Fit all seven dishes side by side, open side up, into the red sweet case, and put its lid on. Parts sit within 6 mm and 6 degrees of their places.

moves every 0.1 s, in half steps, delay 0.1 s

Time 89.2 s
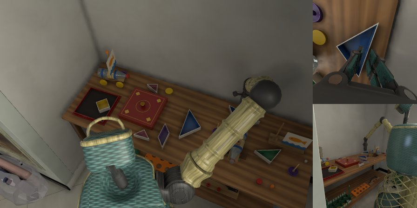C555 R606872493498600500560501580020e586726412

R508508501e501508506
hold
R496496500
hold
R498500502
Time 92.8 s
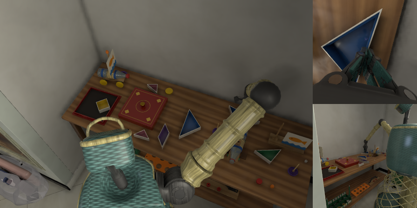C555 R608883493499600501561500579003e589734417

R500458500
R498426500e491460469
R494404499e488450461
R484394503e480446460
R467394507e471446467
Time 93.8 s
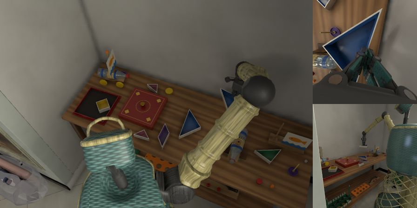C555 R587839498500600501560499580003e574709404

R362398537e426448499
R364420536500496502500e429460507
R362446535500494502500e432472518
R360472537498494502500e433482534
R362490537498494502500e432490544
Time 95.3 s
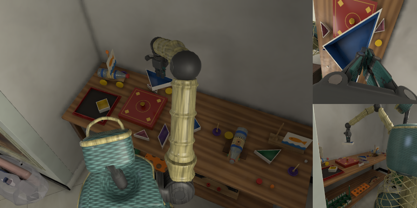C555 R477818527499600499550502587003e510697428

R364500536500494504500
R362500535e422534539
R360500535500496502500e420538539
R362500535500496502500e418544539
R364500536500496502500e418548537
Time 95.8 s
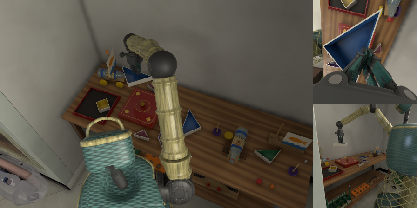C555 R440818536498600498546503589003e488705439

R364500536500494502500e416554536
R362498535e416560534
R362502535500496502500e414568534
R364514536500496502500e414580536
R368532534500496500500e414594538
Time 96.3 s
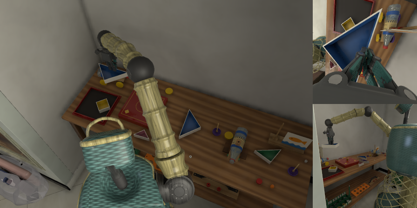C555 R403818545498600497543504590003e465721448

R385562529502496500500
R403586525502496502500
R432600518
R459604510e479580532
R482604504e503566532
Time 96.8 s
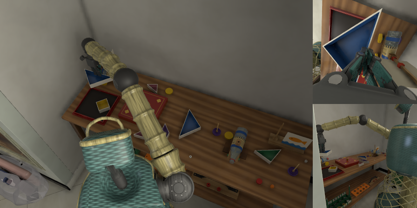C555 R377839552498600496540504591003e444747457

R496604502e506556527
R502602500
R502594498500498500500
R500568498
R502542500500500500500
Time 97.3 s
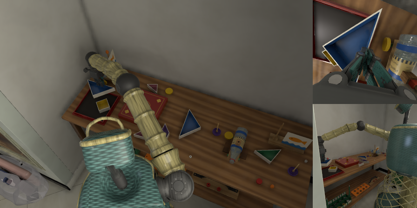C555 R375866552498600496539504592003e443763463

R504518500
hold
hold
hold
hold
hold
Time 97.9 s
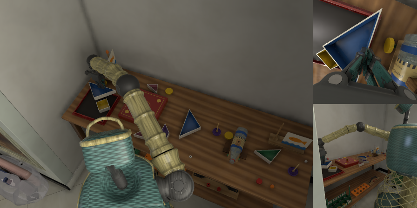C555 R376870552498600497540504592003e443767464

hold
hold
R500498498
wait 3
R502500500
R504504498498500502500
R504508498
R502508500500500502500
R500508500
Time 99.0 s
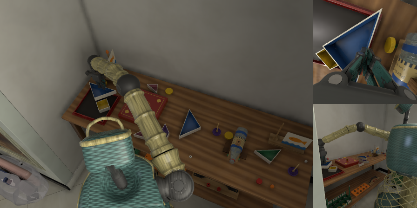C555 R377871552497600496540505592003e444767465

R498510498
R500510496
R500510496
R502508496
R500510496
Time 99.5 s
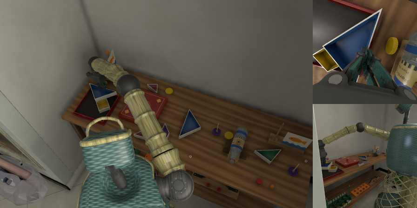C555 R377874552497600496540505592003e444768465

R500508496
R500508496
R502508498
R500510500
R500510500
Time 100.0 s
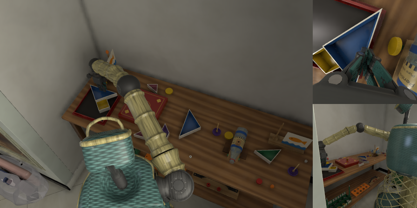C555 R377877551497600496540505592003e444769465

R500508500
R502508500
R502508502
R500508502
R500504500
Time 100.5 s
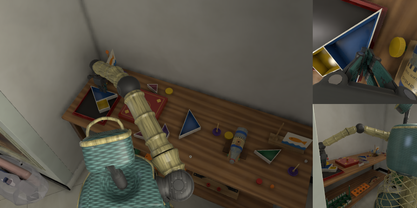C555 R377880551496600496540505592003e443771466

hold
hold
R500500500500500500514
hold
hold
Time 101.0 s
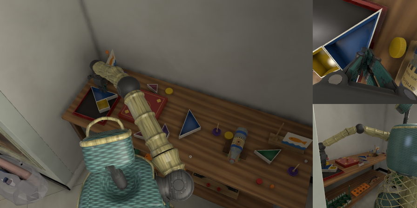C555 R377881551497600497540505592005e443772466

hold
R500496498
R500474498e510486503
R502450498500500500492e512468497
R509438489
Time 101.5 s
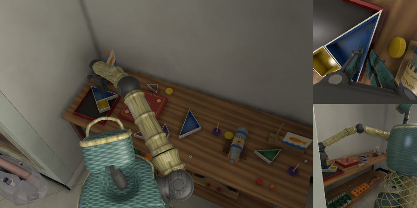C555 R377879551497600496540505592020e444771466

R518442476
R534462453
R552486433
R571498410500498500500e547398470
R580500395e551396465
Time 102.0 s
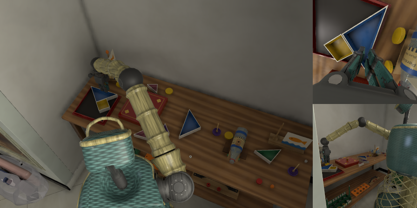C555 R385868542496600497540504592012e450750461

R583498387500498498500e548400460
R585498387e544410458
R587500388500498498500e542418456
R587500388e538426453
R587498388e536432453
